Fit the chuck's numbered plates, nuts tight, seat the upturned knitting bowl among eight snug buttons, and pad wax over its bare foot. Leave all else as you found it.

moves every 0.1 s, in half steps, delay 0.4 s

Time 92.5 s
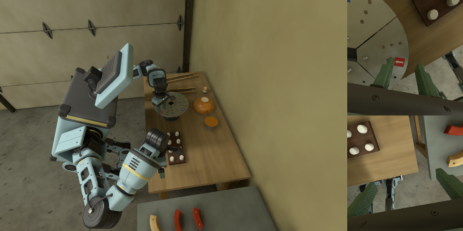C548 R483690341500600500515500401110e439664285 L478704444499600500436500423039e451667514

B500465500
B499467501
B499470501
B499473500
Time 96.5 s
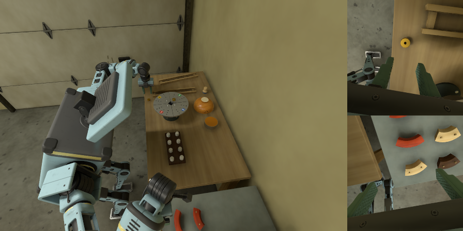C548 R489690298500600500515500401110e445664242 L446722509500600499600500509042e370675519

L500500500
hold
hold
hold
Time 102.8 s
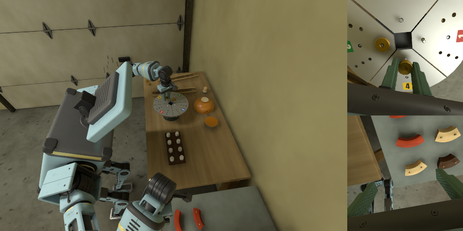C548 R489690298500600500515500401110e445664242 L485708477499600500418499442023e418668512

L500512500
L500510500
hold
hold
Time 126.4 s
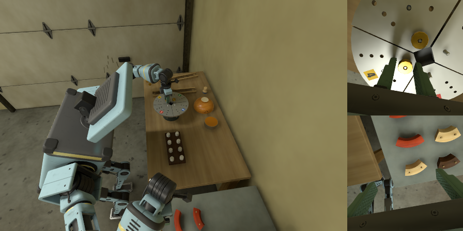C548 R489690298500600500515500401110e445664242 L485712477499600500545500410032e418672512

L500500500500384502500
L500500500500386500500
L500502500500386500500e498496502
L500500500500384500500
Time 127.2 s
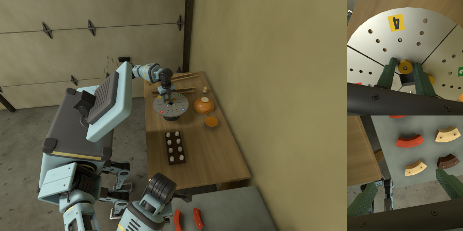C548 R490690298500600500515500401110e445664242 L485712477499600499581501559032e418671512

L500500500500384500500
L500500500500384502500
L500500500500392500467e500494500
L500500500500430500500
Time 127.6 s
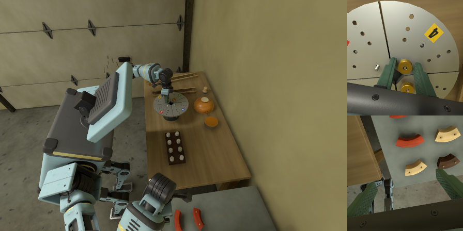C548 R490690298500600500515500401110e445664242 L485712477499600499507501600032e418671512

L500498500500480500500
L500500500500540500500
L500500500500588500500
L500500500500608500500e500500500
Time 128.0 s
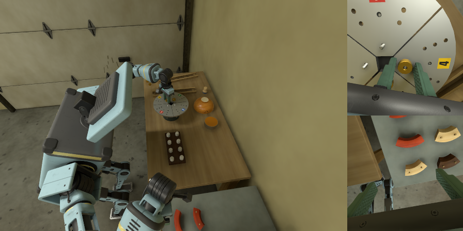C548 R490690298500600500515500401110e445664242 L485712477499600500430500571028e418670512

L500500500500610500500
L500500500500612500500
L500500500500612500500
L500500500500612500500e498498502
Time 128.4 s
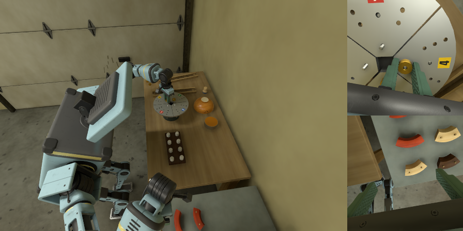C548 R489690298500600500515500401110e445664242 L485712477499600500447500585024e418671512

L500500500500612500500
L500500500498612500500
L500500500498612500500
L500500500500612500500e500500500
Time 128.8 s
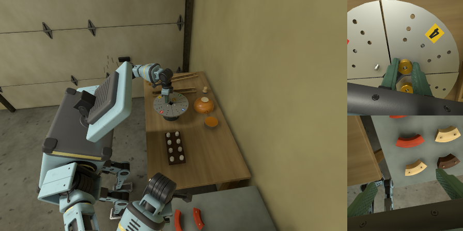C548 R490690298500600500515500401110e445664242 L485712477499600500527500596024e418671512

L500500500500612500500
L500500500500612500500
L500500500500612498500e500498500
L500500500500614498500
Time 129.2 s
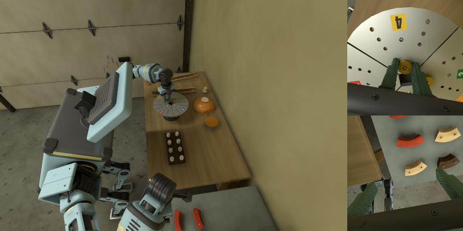C548 R489690298500600500515500401110e445664242 L485712477499600500589501545024e418672512

L500500500498610500500
L500500500500584500500
L500500500500554500500
L498500500500534500500
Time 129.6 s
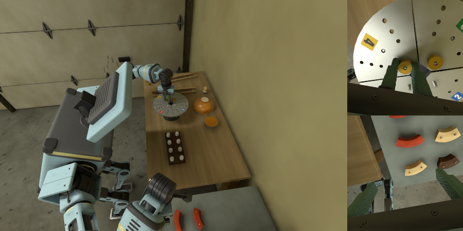C548 R490690298500600500515500401110e445664242 L485712477499600500594501465024e418672512

L498500500500522500500
L500500500500512500500
hold
hold
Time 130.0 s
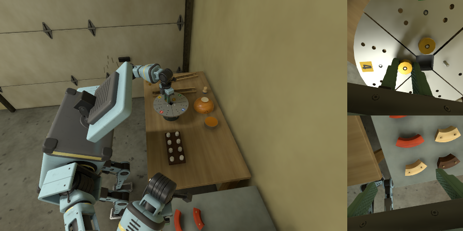C548 R490690298500600500515500401110e445664242 L486712477499600500556500417024e418672512

L500500500500530500500e500496500
L500500500500556500500
L500500500500558500500
L500500500500546500500
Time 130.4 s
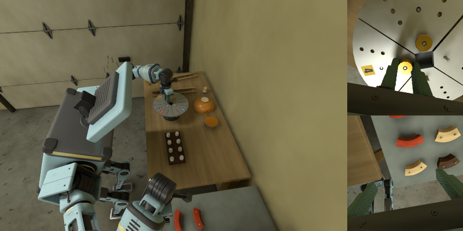C548 R489690298500600500515500401110e445664242 L485712477499600500549500413024e418673512

L500500500500530500500
L500500500500518500500
hold
hold
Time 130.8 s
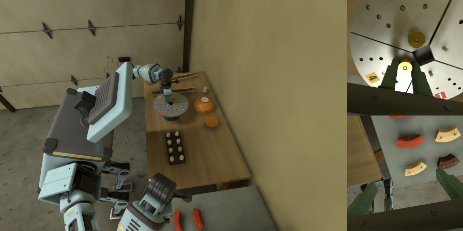C548 R489690298500600500515500401110e445664242 L485712477499600500521500402024e418672512

L500500500500502500516
hold
hold
hold
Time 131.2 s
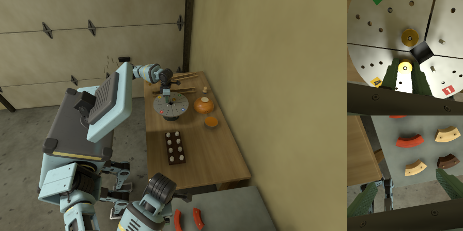C548 R490690298500600500515500401110e445664242 L485712477499600500506500400024e418673512

hold
hold
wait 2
L497478504
L492458513500494500500e496480501
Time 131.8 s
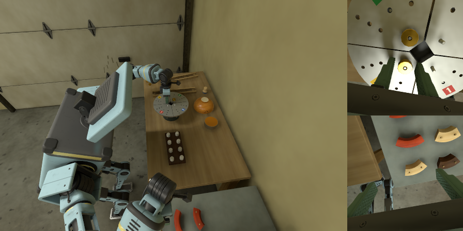C548 R489690298500600500515500401110e445664242 L485712477499600500505500400040e418673512

L480460539500474500500e472480512
L465478569500454500503
L456490586498444500500
L453498592500442500500
L453500594500440500500
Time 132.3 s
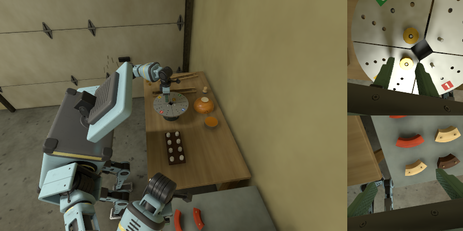C548 R490690298500600500515500401110e445664242 L485707478499600500506500400040e418671512

L453502592500440500500
L453508592500440500500
L454518590502442500500
L456526588502442500500
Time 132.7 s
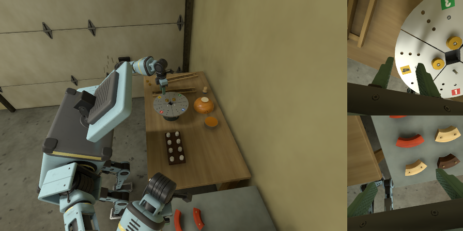C548 R489690299500600500515500401110e445664242 L476704495500600499544500410043e405671517

L458532587500442500500
L457538584500442500500
L457540584502440500500
L457540584502442500500
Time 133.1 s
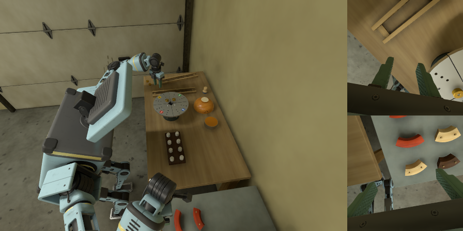C548 R489690298500600500515500401110e445664242 L466706515500600499579500439043e392673520

L457542584500442500500
L459542585500442500500
L459542583500442500500
L459544579502442500500
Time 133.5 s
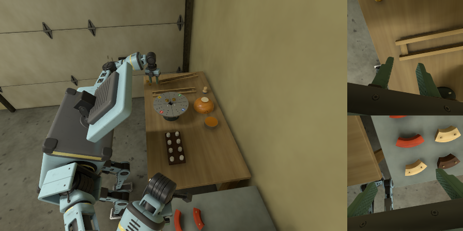C548 R489690298500600500515500401110e445664242 L457714534500600500598500479043e382674520

L465544571502448500500
L476544551500462500500
L486540528500478500500
L494524511
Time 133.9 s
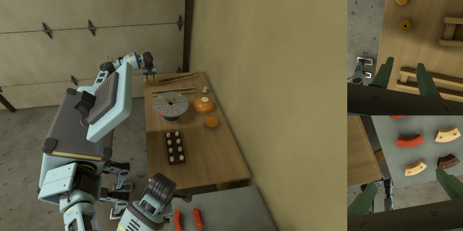C548 R489690298500600500515500401110e445664242 L448724552500600499597500523043e378675520

L500508502502498500500
hold
hold
L504516501
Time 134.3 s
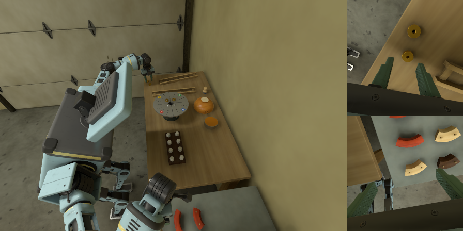C548 R489690299500600500515500401110e445664242 L442733564500600499586500551043e378676520

L508532501
L508538501
L506534501
L502528500
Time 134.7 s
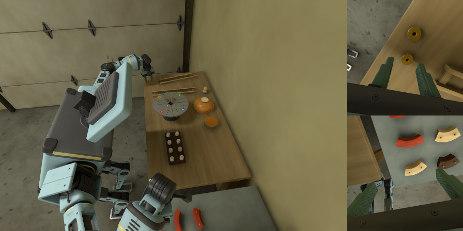C548 R489690298500600500515500401110e445664242 L442734564500600500586500552043e378676520

L500520500
L500512500
hold
hold
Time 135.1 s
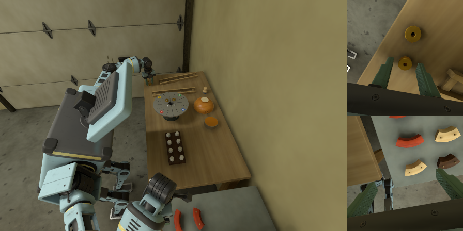C548 R490690298500600500515500401110e445664242 L443741564500600500586500552043e380678520

L500502500500500500495
L500500500500500500460
L502498500500500500462
hold
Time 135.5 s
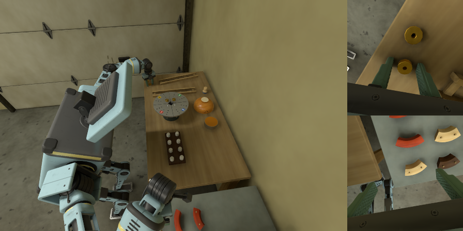C548 R489690298500600500515500401110e445664242 L443744564500600500586500552042e381678520

hold
hold
hold
L500476498500498500500
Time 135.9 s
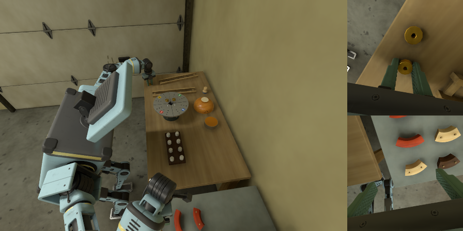C548 R489690298500600500515500401110e445664242 L444744564500600500586501552024e381678520

L504452490500490500500
L516440464500464498500
L526440439500438500500
L534444424500424500500
L537450419498422500500
L537450415498420500500
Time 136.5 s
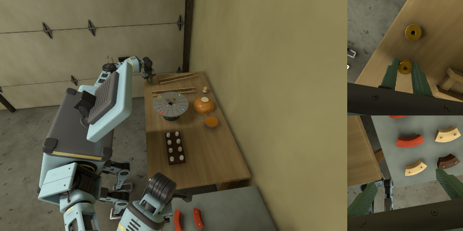C548 R490690299500600500515500401110e445664242 L444739564500600500584500554024e380677520

L537450415498420500500
L537450415498420500500
L537450415498420500500
L537452417500420500500
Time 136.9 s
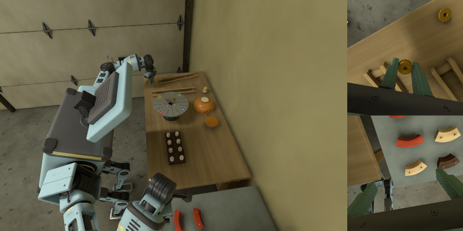C548 R490690298500600500515500401110e445664242 L451726548500600501546499589024e378676520

L539452417500420500500e543492499
L540456413498420500500e549490497
L540464411498420500500e553490496
L541476407498420500500
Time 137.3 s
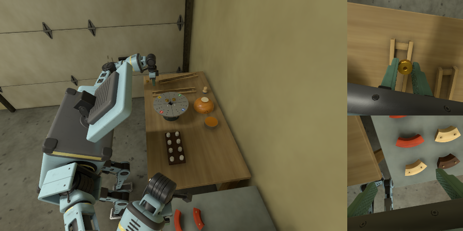C548 R489690298500600500515500401110e445664242 L459715530500600500488500599024e383675520

L543482405498420500500
L543492403498420500500
L543498405500420500500
L543500403500420500500
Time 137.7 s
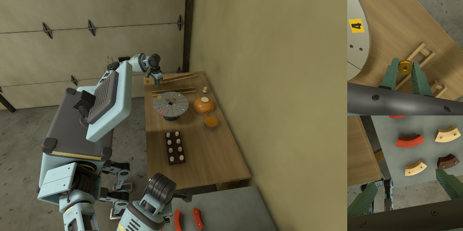C548 R489691298500600500515500401110e445664242 L467706511500600501434499575024e393674519

L543500403498420500500e567490474
L541502407498422500500e563488471
L538506413498428500500e557482470
L530516434500444500500e540488478
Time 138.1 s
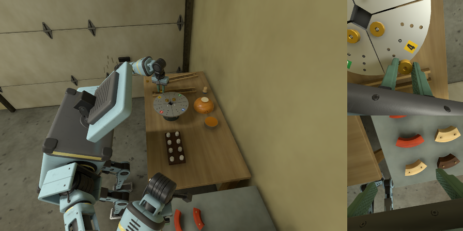C548 R489690298500600500515500401110e445664242 L476704490499600501403499526024e408673516

L521522459500464498500
L509518481500482500500
hold
hold
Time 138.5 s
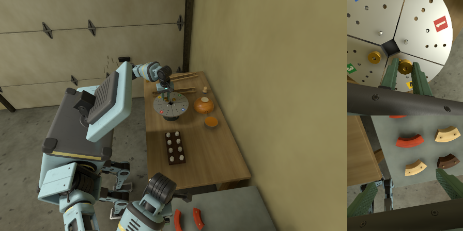C548 R489690298500600500515500401110e445664242 L485704470499600500405499469024e422671510

hold
L500502500
L500506500
L498510500
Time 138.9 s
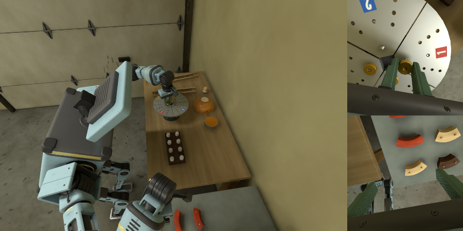C548 R489690299500600500515500401110e445664242 L487707464499600500411499453024e426671507

L498510500
L500510500
L500512500
L500512500
L500510500
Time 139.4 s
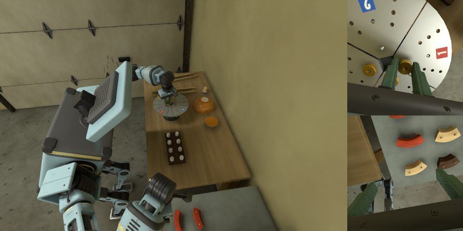C548 R490690298500600500515500401110e445664242 L487709464499600500411499454024e426671508

L500508500
hold
hold
L500504500498548500500
